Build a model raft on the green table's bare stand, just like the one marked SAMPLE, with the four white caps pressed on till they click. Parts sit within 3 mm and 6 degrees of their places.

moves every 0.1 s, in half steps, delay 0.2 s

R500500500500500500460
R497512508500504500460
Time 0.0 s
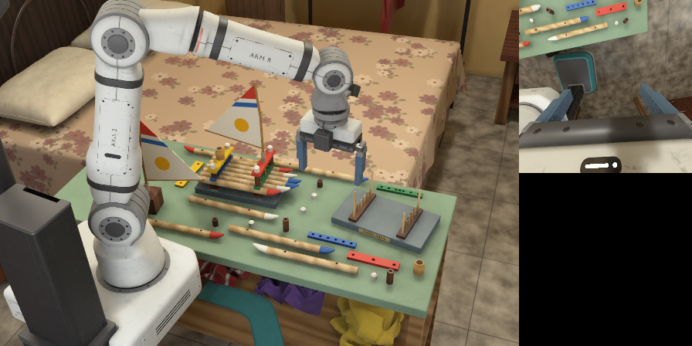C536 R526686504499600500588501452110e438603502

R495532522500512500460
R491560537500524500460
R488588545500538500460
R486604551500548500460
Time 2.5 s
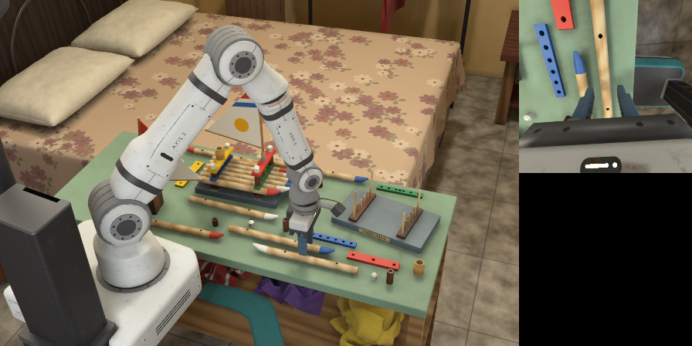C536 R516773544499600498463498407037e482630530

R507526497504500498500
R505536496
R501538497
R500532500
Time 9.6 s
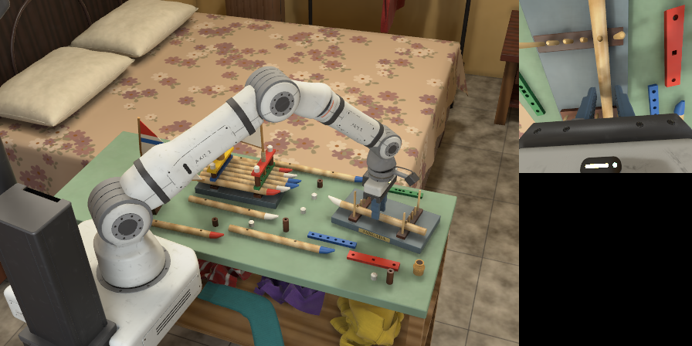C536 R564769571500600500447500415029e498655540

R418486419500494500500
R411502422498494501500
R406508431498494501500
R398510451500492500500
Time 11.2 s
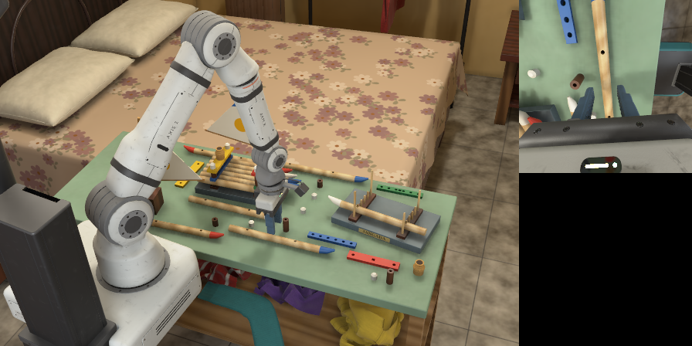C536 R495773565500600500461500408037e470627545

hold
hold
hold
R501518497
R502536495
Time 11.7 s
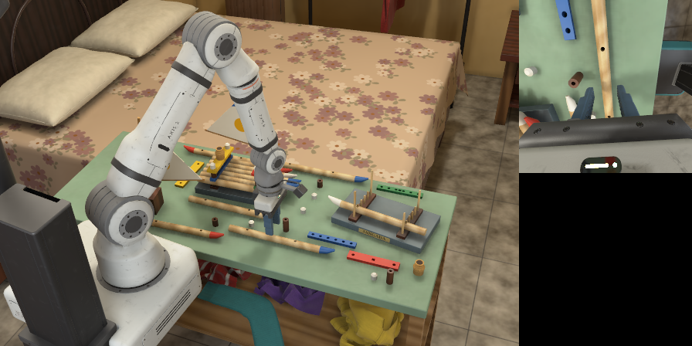C536 R495774565500600500461500408037e471628545

R501542497
R500538500
R499528498
R500516500
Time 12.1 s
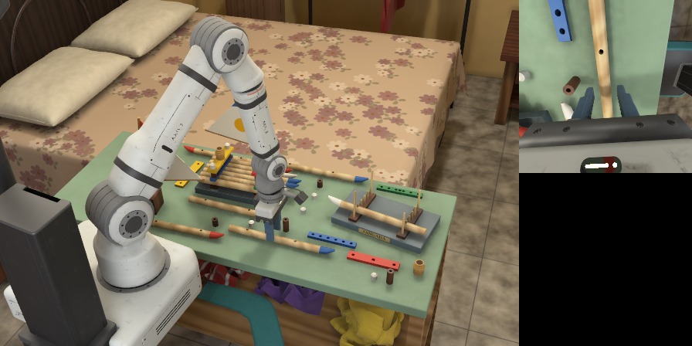C536 R495781564500600500461500408037e475634549

R500506500
hold
hold
R500500500500498500463
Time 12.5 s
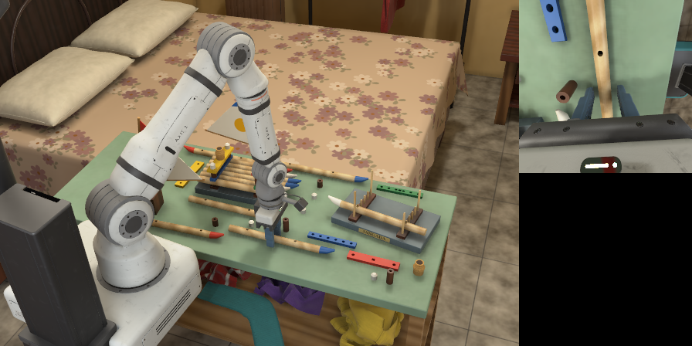C536 R495784564500600500461500408037e477636550

hold
R500500500500500500500
hold
hold
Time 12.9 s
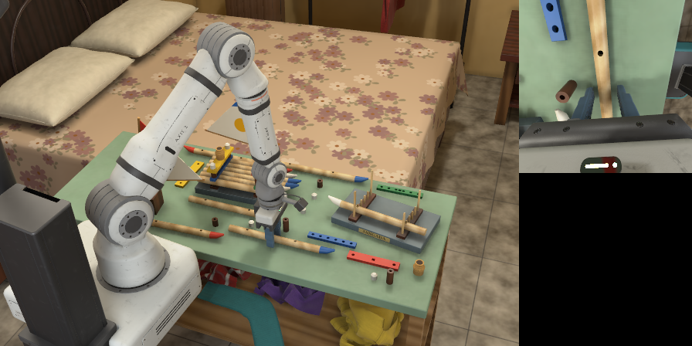C536 R495784564500600500462500408026e477636550

hold
hold
hold
R500470500500492500500
R503438501500478500500
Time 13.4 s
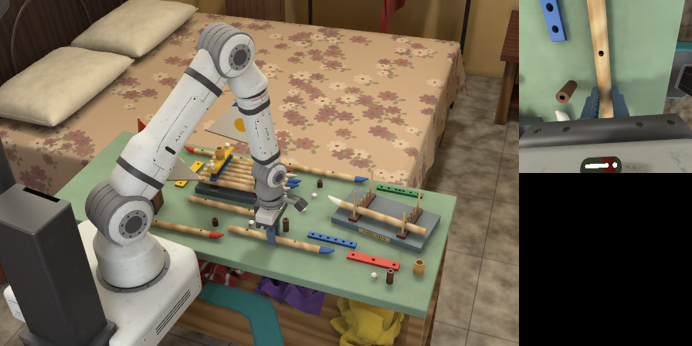C536 R495784564500600500461500408019e477636550

R511408506500456500500
R521394512500436500500
R536400521500426500500
R548414528499422498500
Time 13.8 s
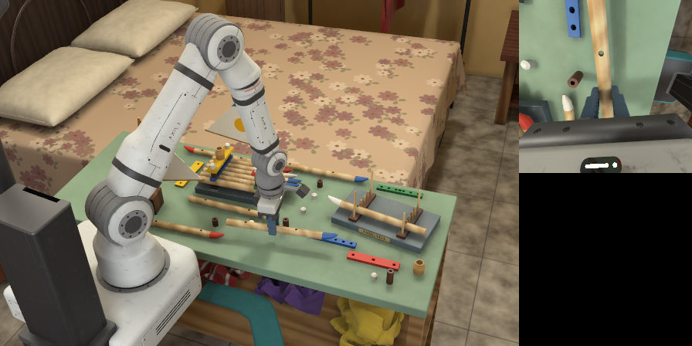C536 R497770565500600500485500401019e467623541

R558434535497422499500
R564448538498422501500
R568462541500422500500
R571470539502422499500
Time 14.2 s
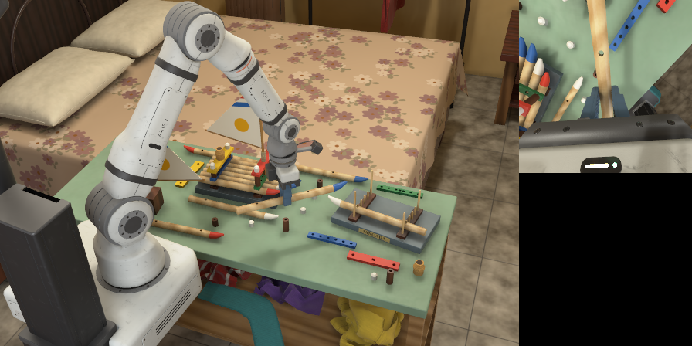C536 R509751573500600500548500412019e464620538

R574480536501422497500
R577486532499422498500
R579494527499422498500
R581500522500422500500
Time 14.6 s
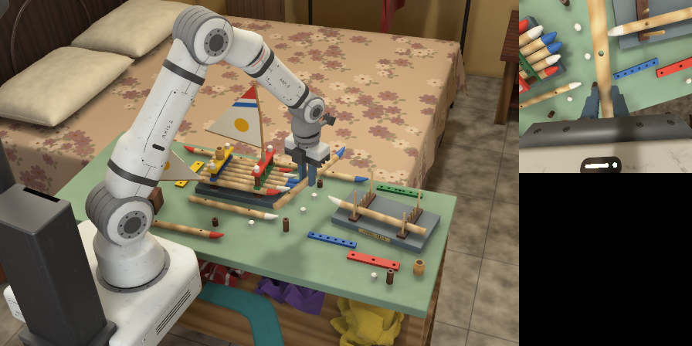C536 R523747580500600500585500447019e470625540

R582508515500422500500
R586514509499422498500
R587522501501422497500
R587528497502422499500
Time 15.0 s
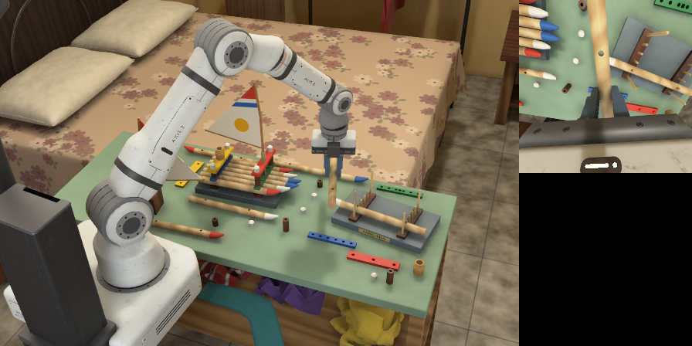C536 R544748584499600500599501511019e481635543

R590538495500422500500
R592546494499424498500
R579552494499436498500
R559550494501450497500
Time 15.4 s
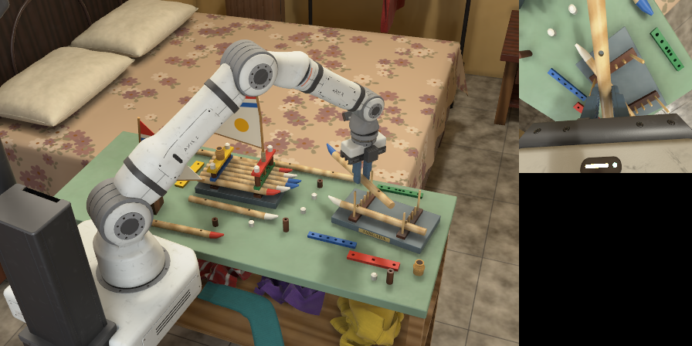C536 R561754584498600500581501558019e493651544

R534542497501466497500
R517530499500480500500
R506518499500488500500
R502512499
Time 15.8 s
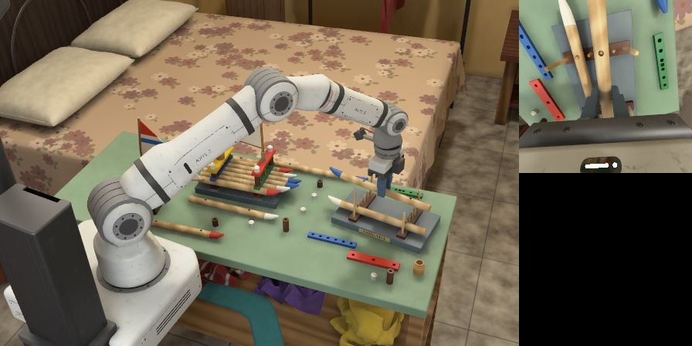C536 R572764583499600500558501582019e500663545

R500504500500498500500
R500502500500498500500
hold
hold
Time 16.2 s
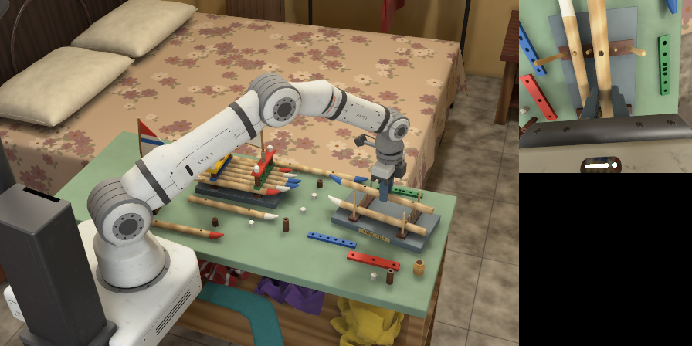C536 R572767583499600499554501584019e500664545

hold
R500504500
R499510498
R499512498
R500510500
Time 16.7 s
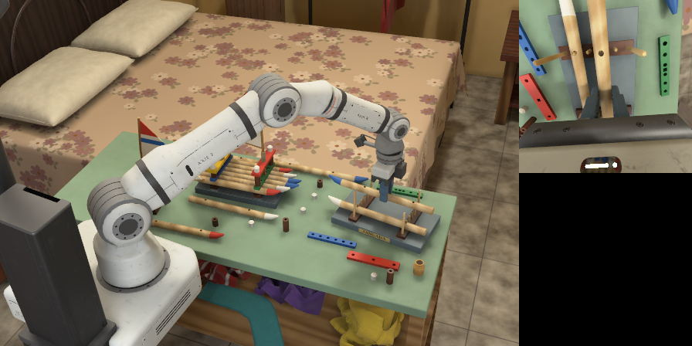C536 R572767583499600500554501584019e500665545

R500510500
R500512500
R499516498
R500520500
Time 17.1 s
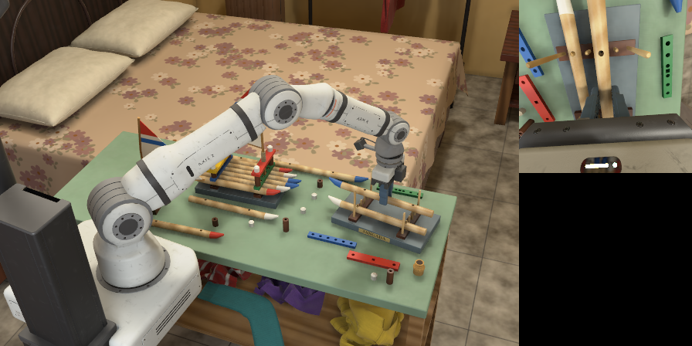C536 R572770583499600500554501584019e501667546

R500520500
R500520500502500499500
R500516500
R499510498
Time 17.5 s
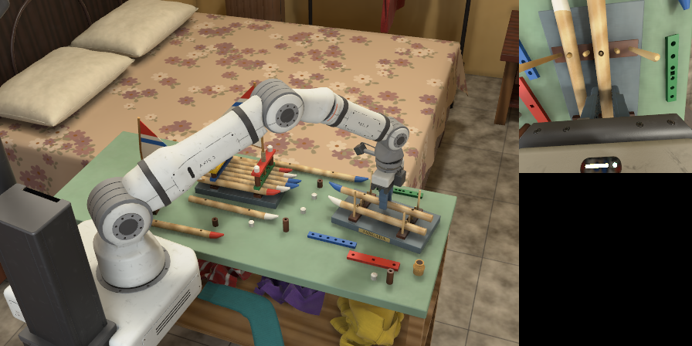C536 R572775583499600500554500584019e502669546

R500504500
hold
hold
hold
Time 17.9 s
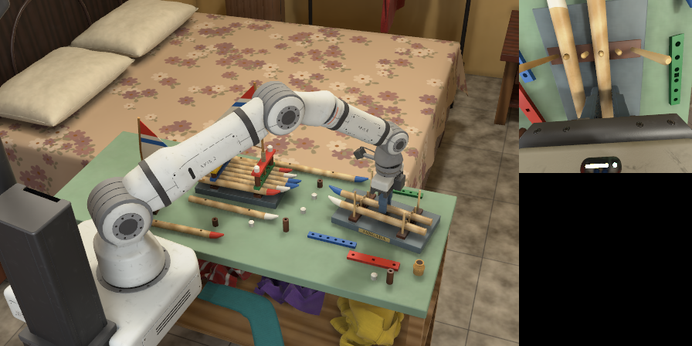C536 R572776583499600500554500584019e502670546

R500498500500500500510
hold
hold
hold
R499500498
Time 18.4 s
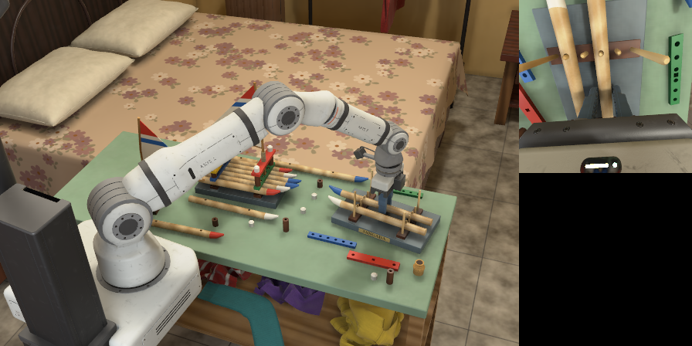C536 R572776583499600500554500584029e502670546

hold
R500486500
R498462501
R485438505
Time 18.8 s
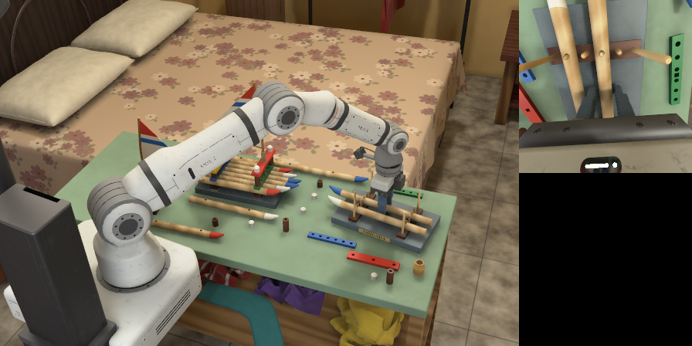C536 R572774583499600500554500584029e502669546

R460424510498498501500
R438422523496496502508
R418426541495496503500
R407440557495496503500
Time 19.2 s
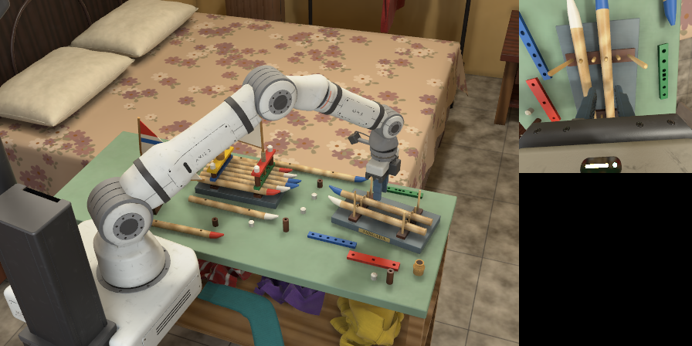C536 R563758586499600499552502585029e495656546

R405456571496496502500
R407470579496496502500
R407478585496496502500
R408484587496496502500
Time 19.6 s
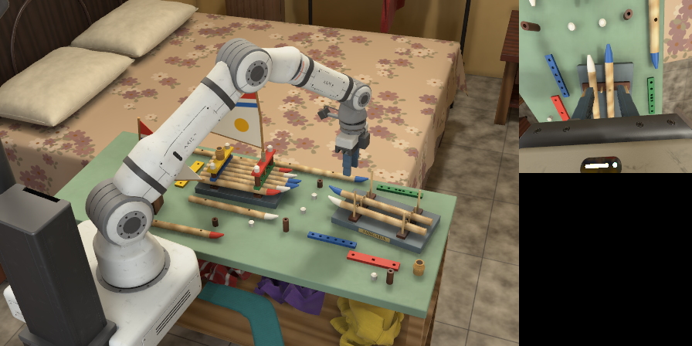C536 R542750602498600495550505587037e482644553

R408488587497496504500
R408490587497496504500
R409490589498496501500
R408492587498496501500
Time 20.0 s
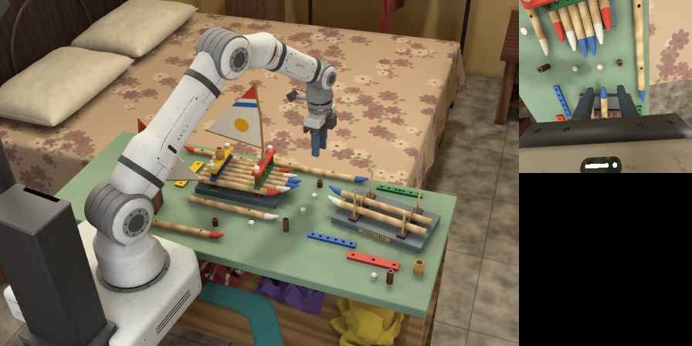C536 R522747621497600493547508588037e472643563

R406496586498496501500
R405502584
R403508581501496502500
R400518575503496501500
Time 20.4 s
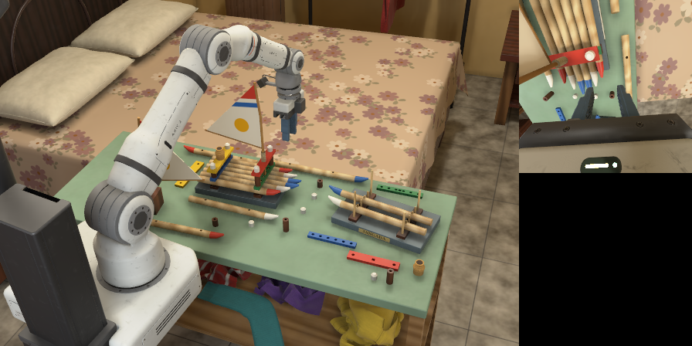C536 R502747640498600491545509589037e462645573

R400532569504496500500
R396540562505496497500
R396546555505496497500
R397552553506496499500
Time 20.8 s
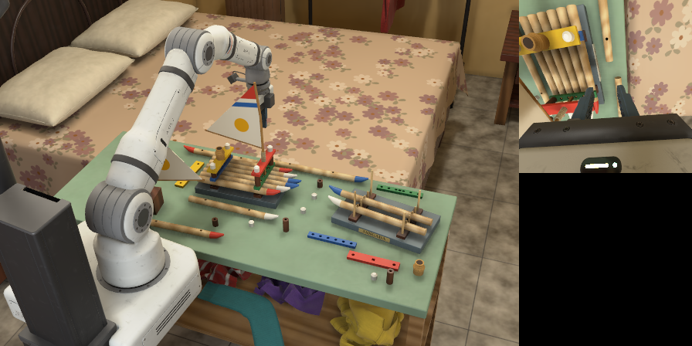C536 R482753653499600493542507590037e451650581

R399558549506496499500
R409560541506498499500
R422558532506498499500
R446550521
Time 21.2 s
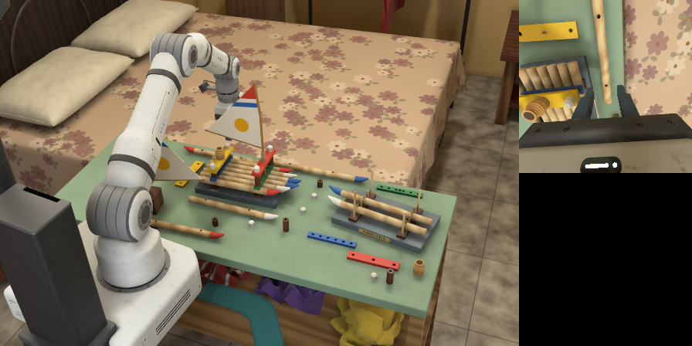C536 R459767664500600498540502592037e440657589

R469538510503500501500
R486528504503500501500
R496518500
R498510501
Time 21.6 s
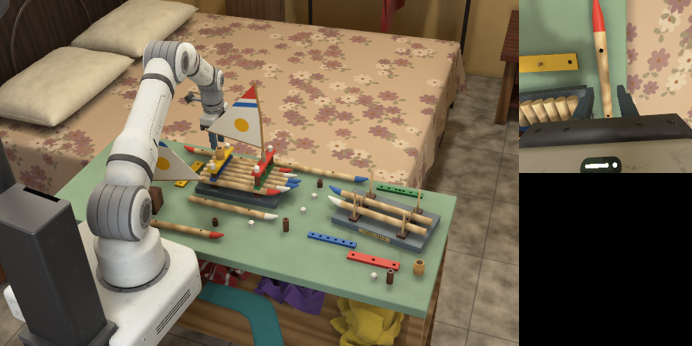C536 R453774666500600499539500592037e436662592

R500504500
hold
hold
hold
R503510496500498500500
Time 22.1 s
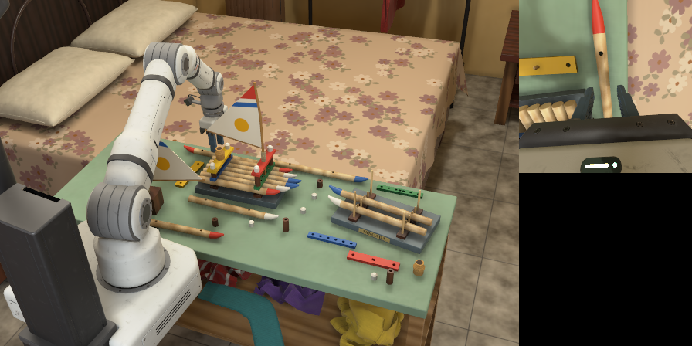C536 R452776666500600500539500592037e436663593

R506522493
R504530494
R502530499
R500524500
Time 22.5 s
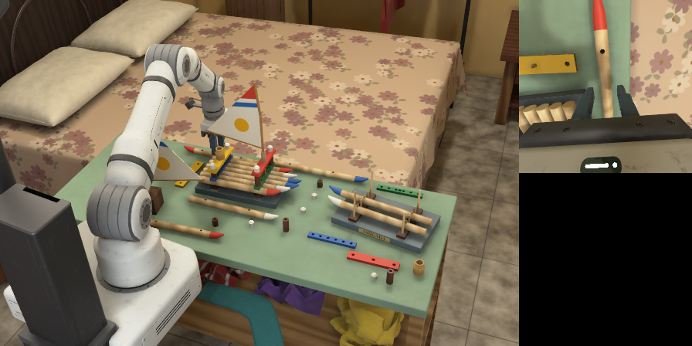C536 R453780665500600500539500592037e437665593

R500520500
R500512500
R500508500
hold
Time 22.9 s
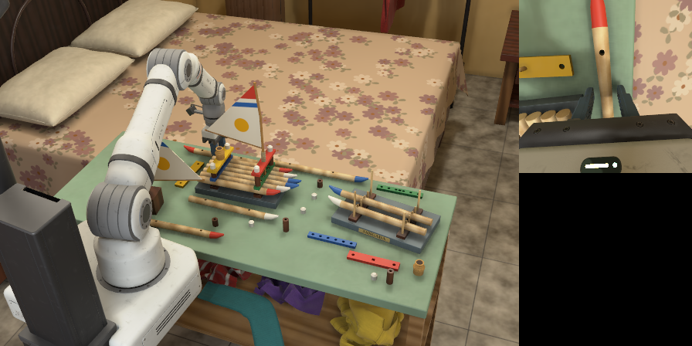C536 R453784665500600500539500592037e437668594

hold
R499498498501500502463
hold
R500500500
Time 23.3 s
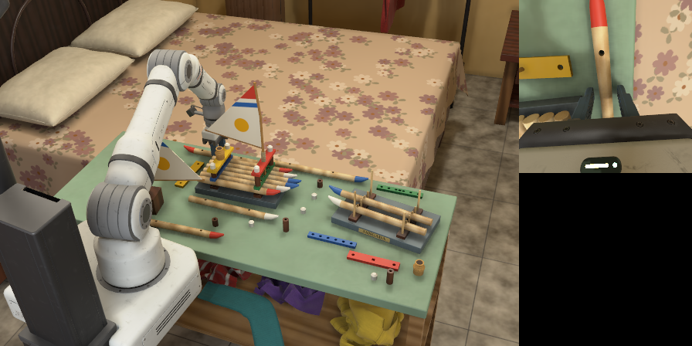C536 R453785665499600500539500592031e438668594

hold
hold
hold
hold
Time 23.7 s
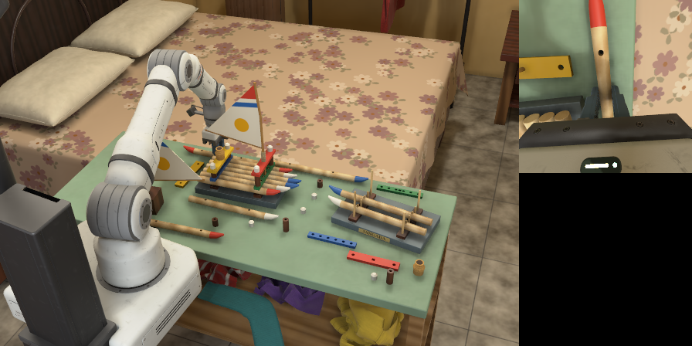C536 R453785665499600500539500592019e438668594

hold
R502474499
R509444496
R532418487500502500500
R556410478
R579418470500502500500
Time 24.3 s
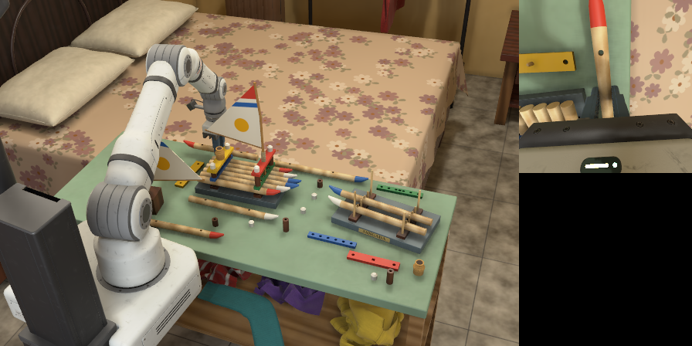C536 R456774664499600500539500592019e439661591

R591430464500504500500
R601442462
R606450462497504499500
R607458459497504499500
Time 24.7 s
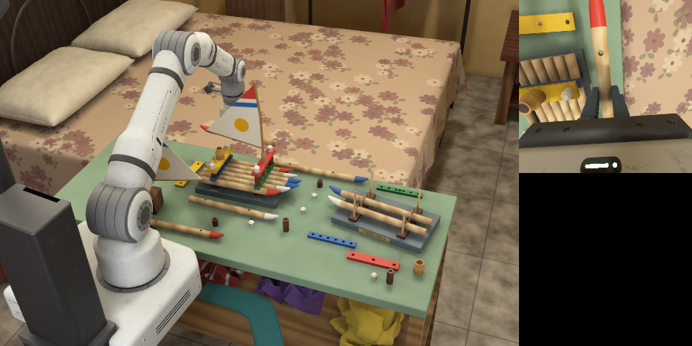C536 R478757656499600500541500591019e448651583

R608462458500504500500
R609466454500504500500
R610470451499506498500
R608474447
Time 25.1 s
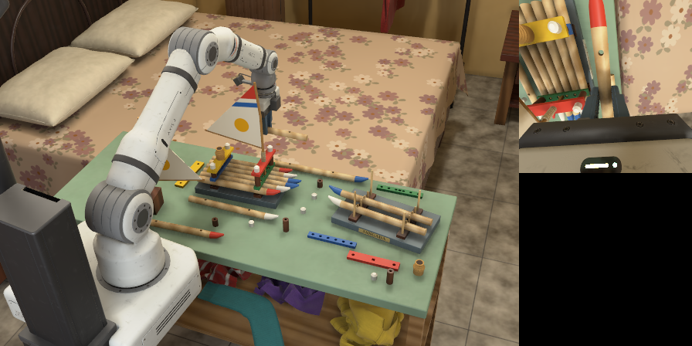C536 R502749646499600500544501590019e459648576

R606478444500504500500
R604482440500506500500
R603488437
R602492435499504498500
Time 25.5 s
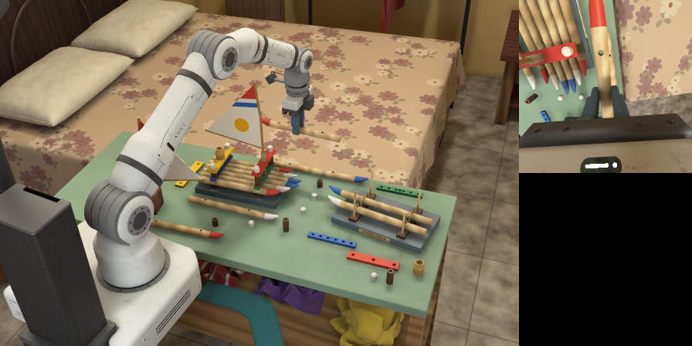C536 R525745634499600500548501588019e470649569

R600496431499504498500
R599500427500504500500
R597506424500504500500
R593510421500504500500
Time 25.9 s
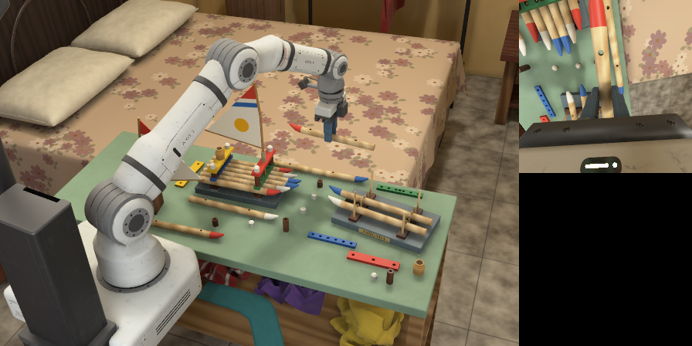C536 R546745619498600500550501586019e481652562

R592510422499504498500
R592512422499504498500
R589514425
R572514437500502500500
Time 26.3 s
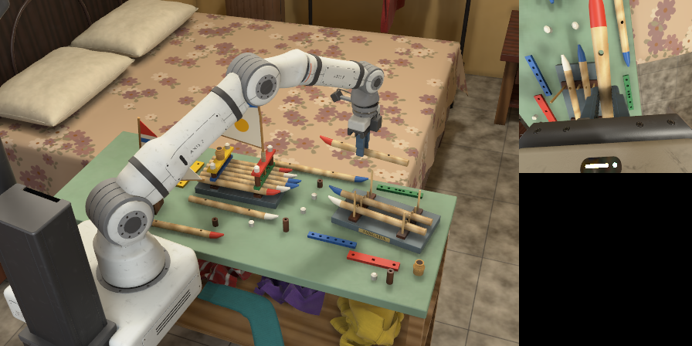C536 R564747604499600500552501585019e492659554

R553512453
R535510470499502498500
R522510481
R511506490
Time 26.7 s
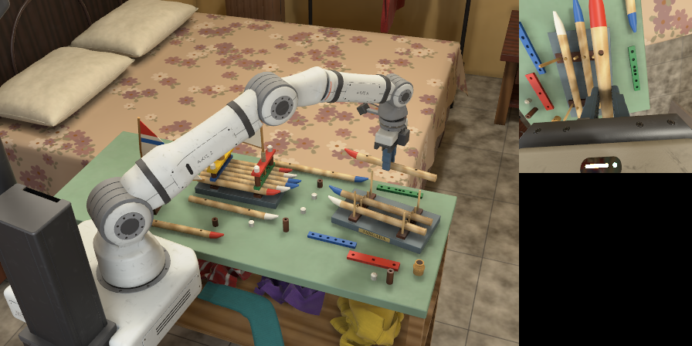C536 R577750593499600500554501584019e499667549

R506504495
R504504498
hold
hold
